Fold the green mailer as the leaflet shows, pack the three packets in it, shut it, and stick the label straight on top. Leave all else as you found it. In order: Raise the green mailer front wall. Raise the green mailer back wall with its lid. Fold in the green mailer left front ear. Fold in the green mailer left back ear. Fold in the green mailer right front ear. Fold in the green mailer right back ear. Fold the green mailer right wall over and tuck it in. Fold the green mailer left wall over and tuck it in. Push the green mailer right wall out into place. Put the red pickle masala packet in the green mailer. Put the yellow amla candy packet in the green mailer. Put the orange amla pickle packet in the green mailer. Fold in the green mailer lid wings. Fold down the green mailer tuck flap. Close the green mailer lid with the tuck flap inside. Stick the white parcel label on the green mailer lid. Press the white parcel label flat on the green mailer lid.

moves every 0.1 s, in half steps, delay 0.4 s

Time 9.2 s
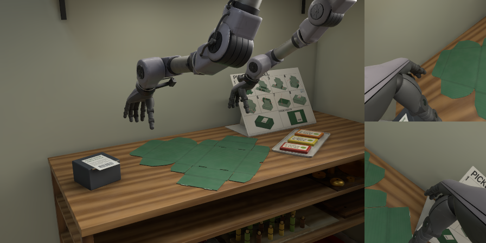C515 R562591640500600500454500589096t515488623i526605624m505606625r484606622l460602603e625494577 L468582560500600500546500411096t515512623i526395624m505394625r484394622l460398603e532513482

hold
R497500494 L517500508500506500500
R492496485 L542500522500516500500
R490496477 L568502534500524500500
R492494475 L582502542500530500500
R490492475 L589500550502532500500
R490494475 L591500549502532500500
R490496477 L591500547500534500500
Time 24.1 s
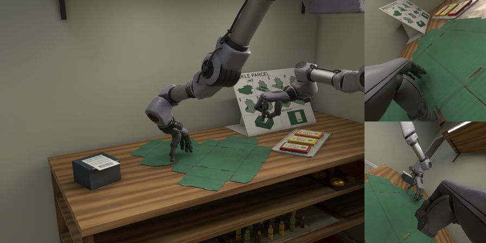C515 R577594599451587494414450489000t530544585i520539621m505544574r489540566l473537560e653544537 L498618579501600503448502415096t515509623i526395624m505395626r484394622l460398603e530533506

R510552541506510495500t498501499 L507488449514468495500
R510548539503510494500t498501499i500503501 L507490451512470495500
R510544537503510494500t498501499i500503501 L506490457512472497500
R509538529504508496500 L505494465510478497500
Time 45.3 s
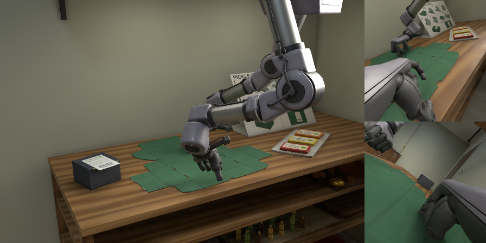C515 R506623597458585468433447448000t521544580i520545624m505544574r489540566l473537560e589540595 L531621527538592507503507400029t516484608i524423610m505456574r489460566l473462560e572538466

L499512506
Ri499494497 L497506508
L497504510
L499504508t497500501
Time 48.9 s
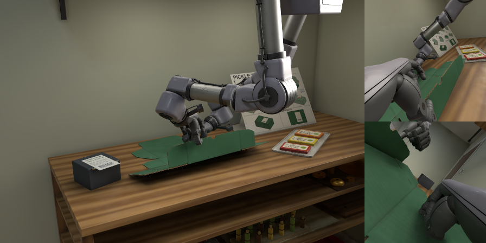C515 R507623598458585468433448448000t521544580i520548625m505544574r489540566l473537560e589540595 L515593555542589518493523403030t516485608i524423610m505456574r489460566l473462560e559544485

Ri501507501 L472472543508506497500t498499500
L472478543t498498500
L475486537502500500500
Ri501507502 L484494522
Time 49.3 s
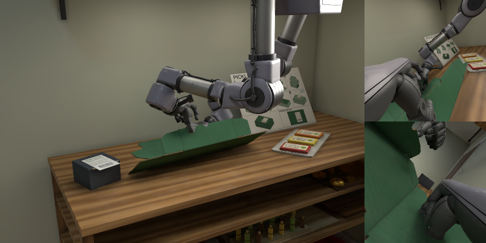C515 R507623598458585468433448448000t521544580i521549625m505544574r489540566l473537560e589540595 L510585564545586523489531406030t516485608i524423610m505456574r489460566l473462560e551545491

hold
Ri501507501
Ri501508502
L503502492
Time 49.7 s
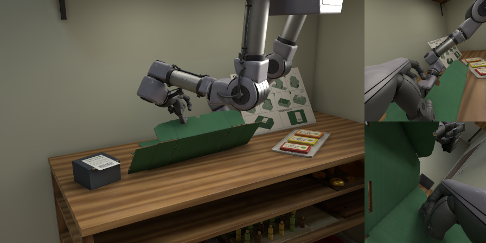C515 R507623599458585468433448448000t521544580i521549625m505544574r489540566l473537560e589540595 L504580573546585525488534407029t515484608i524423610m505456574r489460566l473462560e545544499

L514508475t499500500
L524516454
L530522441
Ri501507501 L532524439
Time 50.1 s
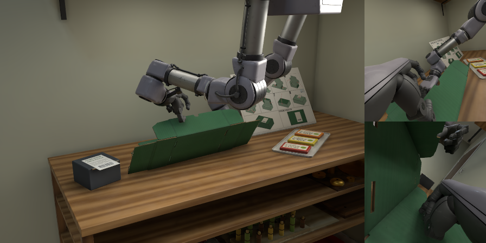C515 R507624599458585468433448448000t521544580i521550625m505544574r489540566l473537560e589540595 L504580574546585525488534407029t515484608i524423610m505456574r489460566l473462560e546544498

L532528441496498500500
L531532443494496501500
Ri501506501 L531534445492496501500
L531534447490496501500
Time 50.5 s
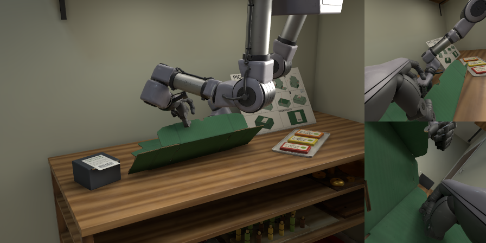C515 R507624599458585468433448448000t521544580i521551626m505544574r489540566l473537560e589540595 L510584564546585525488534407029t515483608i524423610m505456574r489460566l473462560e551545488

L531536447488496501500t499500500
L529538449488496501500
L526534453490496499500
R506516483 L520524458492496499500
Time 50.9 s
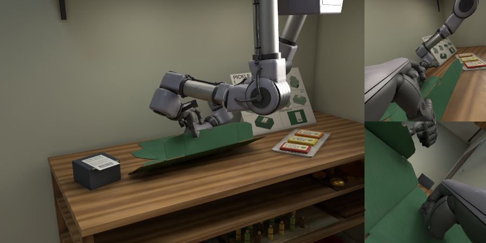C515 R507624598458585468433447448000t521544580i521550626m505544574r489540566l473537560e589540595 L517591553544587522491528405029t515484608i524423610m505456574r489460566l473462560e559543479

R503506488 L514496452494496501500t501500500
R499494494i500505501 L503470443494494501500
R502474496 L473458452492486499500
R506452501 L442462478492478497500
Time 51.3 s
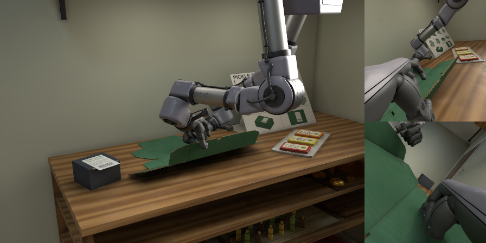C515 R507624598458585468433448448000t521544580i521550626m505544574r489540566l473537560e589540595 L522598544544588517495522402029t514484608i524423610m505456574r489460566l473462560e564542472

R520430500504500502500i500498499 L418476506493474495500
R539420490508500503500i500497499 L408492525495472494500
R562426476515498505500i500498499 L405496531495472494500
R579438466521496508500 L403496533496472496500
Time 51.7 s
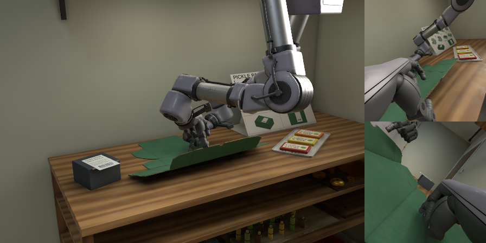C515 R508618598459586468432448448000t521544580i521551626m505544574r489540566l473537560e595542591 L517590534543589516505516401029t515484608i524423610m505456574r489460566l473462560e560538458

R589446459523496512500 L401496534496470496500
R592450457525496512500 L401498534496470496500
R592452457525496510500 L401498534495470494500
R590452457525496510500i500502501 L401496534495470494500
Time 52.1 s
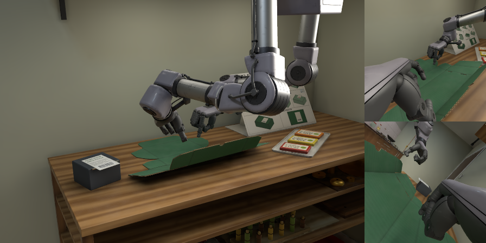C515 R520603594456587477435452441000t521544580i520546624m505544574r489540566l473537560e614544576 L496588540543588522526512404029t515484608i524423610m505456574r489460566l473462560e547540462

R589452459525496512500 L405496533494472497500
R585454462523498510500 L413498531494474499500
R567462469519498508500 L432498525496478498500
R548474477513498505500 L451498517498486498500
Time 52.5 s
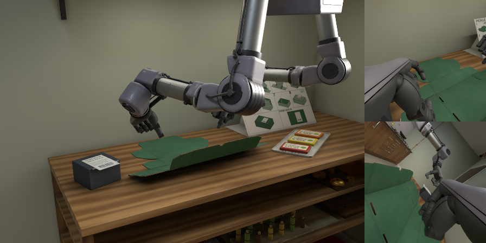C515 R539592586450586492440459431000t521544580i520546624m505544574r489540566l473537560e635539559 L474587547542586529546507412029t515484608i524423610m505456574r489460566l473462560e534541471

R525488488506498503500 L475500508498492500500
hold
hold
R500500500
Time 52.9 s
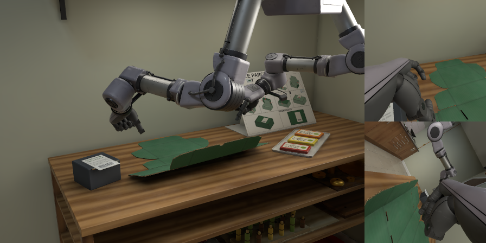C515 R554584580445583504443466425000t521544580i520547625m505544574r489540566l473537560e649529548 L459587552539586532559503420029t515484608i524423610m505456574r489460566l473462560e525540479

hold
hold
L500502502
L498502504
L498500504
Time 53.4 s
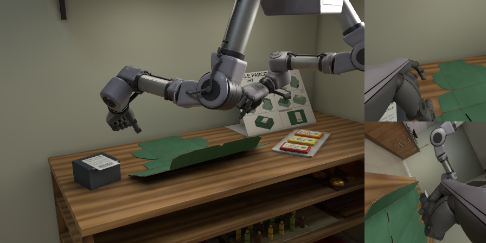C515 R554583580444583504444466425000t521544580i520547625m505544574r489540566l473537560e651528547 L458587553538587533561503421029t515484608i524423610m505456574r489460566l473462560e525541480

hold
hold
B500501498
B501508489
B503519473
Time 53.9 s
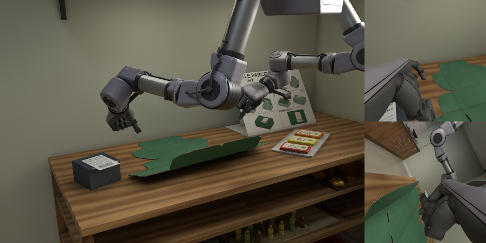C515 R554583580444583504444466425000t521544580i520547625m505544574r489540566l473537560e651528547 L458587553538587532561503421029t515484608i524423610m505456574r489460566l473462560e525541481

B506530456
B508539444
B510545435
B510546433
